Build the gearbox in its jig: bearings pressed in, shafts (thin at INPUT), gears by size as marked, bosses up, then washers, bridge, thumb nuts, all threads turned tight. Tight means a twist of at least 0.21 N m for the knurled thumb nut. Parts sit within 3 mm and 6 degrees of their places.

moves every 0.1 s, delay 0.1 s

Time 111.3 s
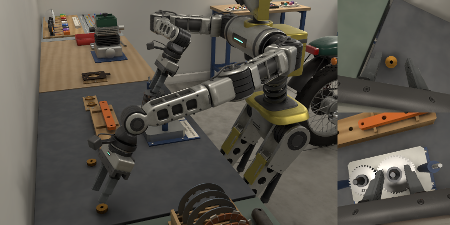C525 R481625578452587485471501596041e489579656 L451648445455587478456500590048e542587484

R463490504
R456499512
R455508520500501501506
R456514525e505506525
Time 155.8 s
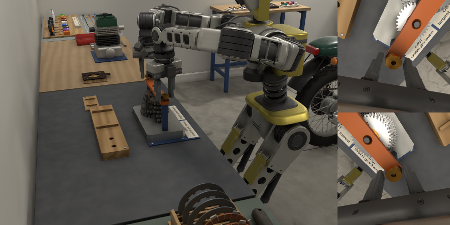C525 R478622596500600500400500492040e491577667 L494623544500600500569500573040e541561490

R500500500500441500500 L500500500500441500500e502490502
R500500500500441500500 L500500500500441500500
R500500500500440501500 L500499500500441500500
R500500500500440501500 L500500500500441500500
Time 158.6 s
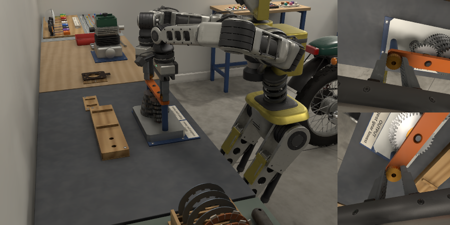C525 R478622596500600500437500423028e491578666 L494622544500600500497500600027e542558491

R500500501500560500500 L501500499500560500500
R500500501500560500500 L501500499500560500500e499507498
R500500501500559500500 L501500499500559500500
R500500501500559500500e501494501 L501500499499559500500
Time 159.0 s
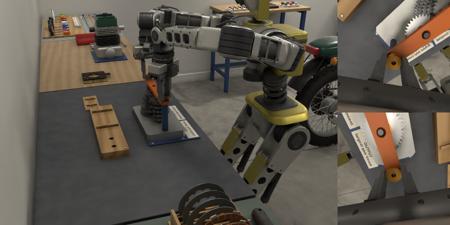C525 R478622596500600500400500498028e491577667 L494622544500600500574500567027e541561490

R500500501500560500500 L501500499499559500500
R500500501500560500500 L501500499500559500500
R500500501500560499500 L501500499500559500500
R500500501500560499500 L501500499500560500500e499505499
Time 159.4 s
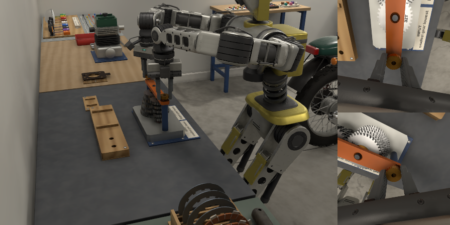C525 R478622596500600500434500575028e492575667 L494622544500600500599500487027e540565489

R500500501500560500500 L500500499500560500500
R500500501500560500500 L500500499499559500500
R500500500500560499500 L500500499500559500500
R500500500500560499500e501493500 L500500499500560500500e500504499
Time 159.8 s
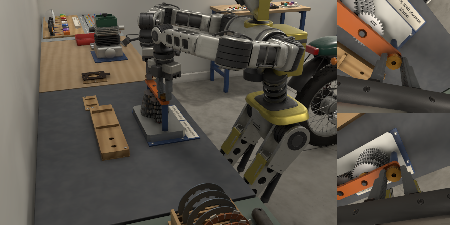C525 R478622596500600500516500599028e492574667 L494623544500600500554500416027e540568489

R500500500500559500500 L500500499500560500500
R500500500500559500500 L500500499500559500500
R500500500500560500500 L500500499500559500500
R500500500500554500500 L500500500500553500500
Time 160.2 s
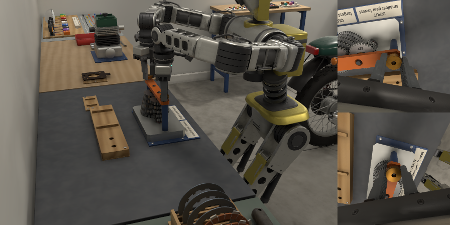C525 R478622596500600500585500552028e492572667 L494623544500600500471500404027e539571488

R500500500500542500500 L500500500500542500500e500500500
R500500500500526500500 L500500500500527500500
R500500500500512500500
L500500500500503500500
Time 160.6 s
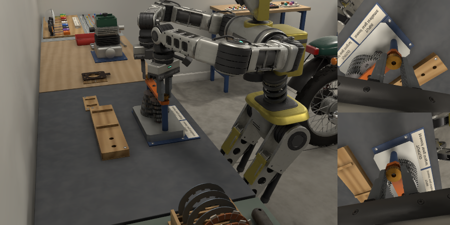C525 R478622596500600500599500512028e492571667 L494623544500600500434500425027e539571488

hold
hold
R500500500500500500512 L500500500500500500513
hold
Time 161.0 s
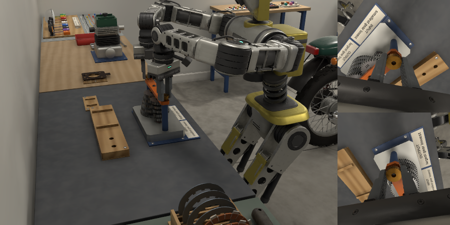C525 R478622596500600500599500512028e492571667 L494623544500600500434500425040e539571488

hold
hold
R500500500500492500500 L500500500500492500500
R500500500500478500500 L500500500500478500500
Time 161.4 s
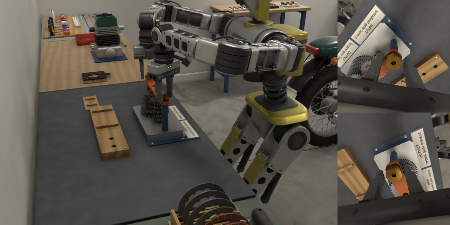C525 R478622596500600500599500516040e492571667 L494623544500600500437500422040e539571488

R500500500500463500500 L500500500500463500500
R500500500500450500500 L500500500500450500500
R500500500500443500500 L500500500500443500500
R500500500500441500500e500502500 L500500500500441500500e501493500
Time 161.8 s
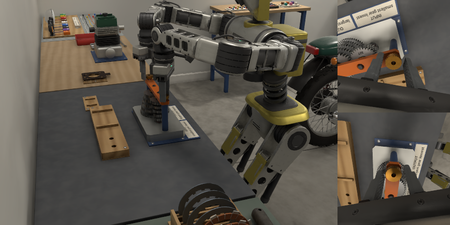C525 R478622596500600500568500574040e492573667 L494623544500600500499500400040e539570488

R500500500500440500500 L500500500500441500500
R500500500500440500500 L500500500500441500500
R500500500500440500500 L500500500500441500500
R500500500500440500500 L500500500500440500500e502491501
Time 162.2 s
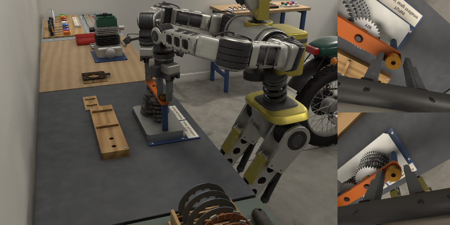C525 R478622596500600500487500599040e492574667 L494623544500600500575500434040e540567489

R500500500500440500500 L500500500500440500500
R500500500500441500500 L500500500500441500500
R500500500499441500500 L500500500500441500500
R500500500499440500500 L500500500500440500500e502491502
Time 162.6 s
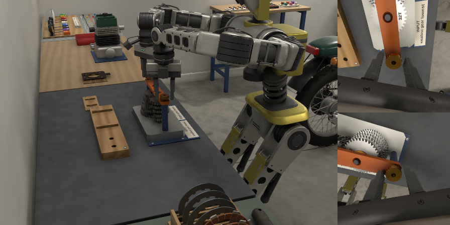C525 R478622596500600500416500554040e491576667 L494623544500600500599500515040e540564489

R500500500500440500500e500500500 L500500500500440500500
R500500500500440500500 L500499500500441500500
R500500500500440500500 L500500500500441500500
R500500501500441500500 L500500500500441500500
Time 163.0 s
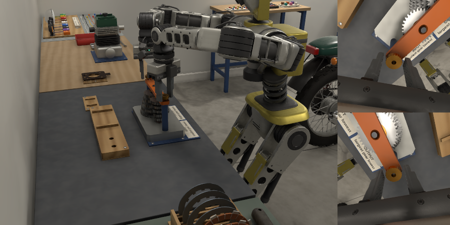C525 R478622596501600500404501470040e491577667 L494623544500600500553500585040e541561490

R500500500500441500500 L500500500500440500500
R500500499500440500500 L500500500500440500500e502489504
R500500500500440500500 L500500500500441500500
R500500501500440500500 L500500500500441500500
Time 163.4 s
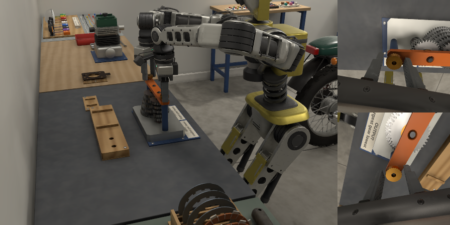C525 R478622596500600501461501408040e491579666 L494623544500600500469500595040e542557491

R500500500499440500500 L500500500500441500500
R500500500499440500500e500500501 L500500500500440500500e502488506
R500500500500441500500 L501500501500440500500
R500500500500441501500 L500499500500441500500
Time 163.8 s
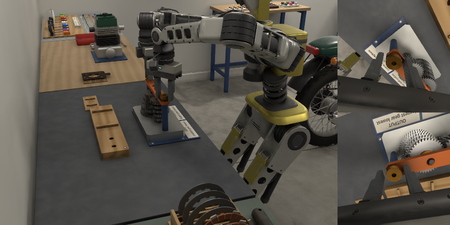C525 R478622596500600500545500411040e491580666 L494623544500600500407500538040e543552493

R500501500500447500500 L500500500500447500500
R500500500500458500500 L500500500500459499500
R500500500500473500500 L500500500500474499500
R500500500500488500500 L500500499500488500500
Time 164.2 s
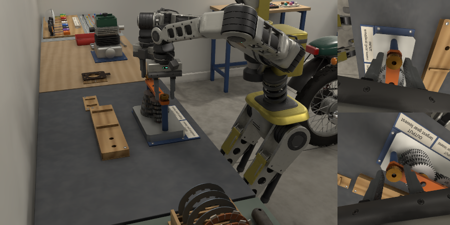C525 R478622596500600500589500454040e491581666 L494623544500600500402500478040e543549495

R500500500500497500460 L500500500500497500460
L500500500500500500500
hold
hold
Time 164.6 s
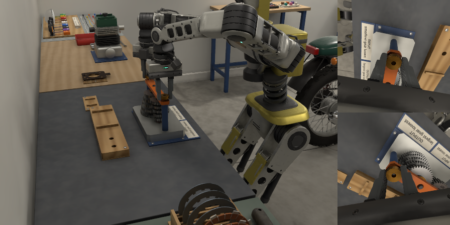C525 R478622596500600500590500456027e491581666 L494623544500600500403500475028e543549495

R500500500500508500500 L500500500500508500500
R500500500500522500500 L500500500500522500500
R500500500500537500500 L500500500500537500500
R499500500500550500500 L500500500500549500500e499507496
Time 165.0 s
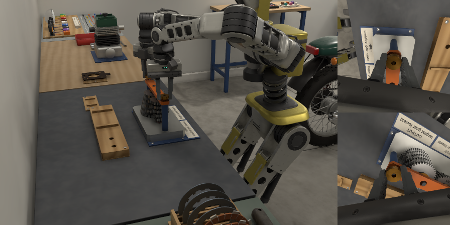C525 R479622596500600500573500432027e491581666 L494623544500600500400500504028e543551494

R499500500500557500500e500495499 L501500500500556500500
R499500500500560500500 L501500500500559500500
R499500500500560500500 L501500500500560500500
R499500500500560500500 L501500500500560500500
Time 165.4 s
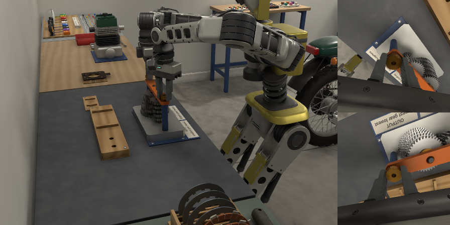C525 R479622596500600500497500400027e491579666 L494623544500600500436500577028e542555492

R499500501500560500500 L501500500500559500500
R499500501500560500500e501493501 L501500500500559500500
R499500501501560500500 L501500500500560500500
R499500501500560500500 L501500499500560500500e500507497
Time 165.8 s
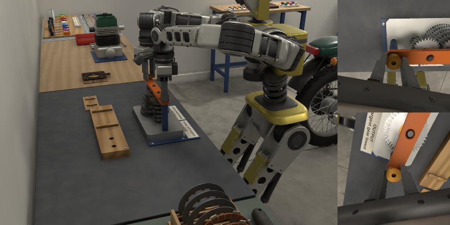C525 R479622596500600500422500438027e491577666 L494623544500600500518500598028e541560491

R500500501500560500500 L501500499500559500500
R500500501500560500500 L501500499500559500500
R500500501501560500500 L501500499500559500500
R500500501501560499500 L501500499500559500500e499505499
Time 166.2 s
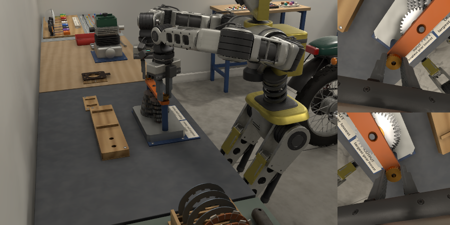C525 R478623596500600500402500520027e491577667 L494623544500600500586500550028e541563490

R500500501500560499500 L501500499499560500500
R500500501500560500500 L501500499499560500500
R500500501500559500500 L501500499500559500500
R500500501500559499500 L500500499500559500500
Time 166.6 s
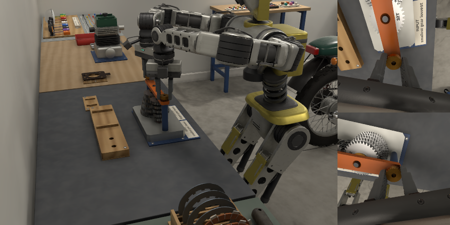C525 R478623596500600499452500588027e492576667 L494623545500600500594500467028e540566489

R500500501500560499500e501493500 L500500499500560500500e499505499
R500500500500560499500 L500500499500560500500
R500500500500560500500 L500500499500559500500
R500500500500560500500 L500500499500559500500
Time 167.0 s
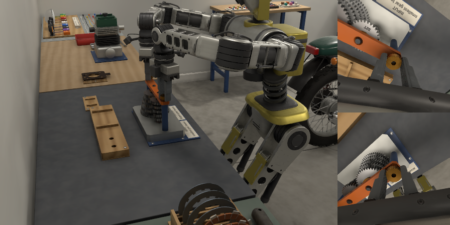C525 R478623596500600500536500593027e492573667 L494623544500600500536500407028e540569488

R500500500500560500500 L500500499500559500500e500504499
R500500500500560500500 L500500499500559500500
R500500500500553500500 L500500500500553500500
R500500500500541500500 L500500500500542500500
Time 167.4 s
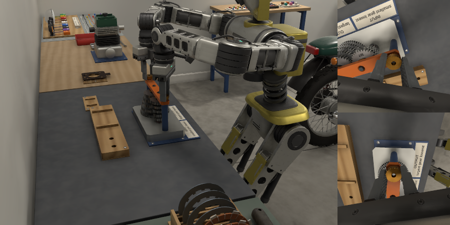C525 R478623596500600500593500536027e492572667 L494623544500600500455500411028e539571488

R500500500500527500500 L500500500500527500500
L500500500500512500500
R500500500500503500500
hold
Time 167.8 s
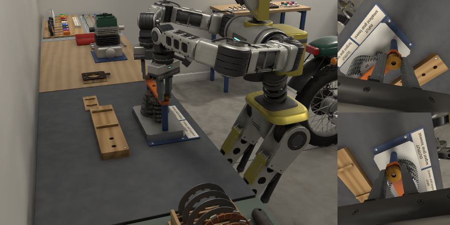C525 R478623596500600500599500512027e492572667 L494623544500600500435500424028e539572488

hold
R500500500500500500513 L500500500500500500512
hold
hold
hold
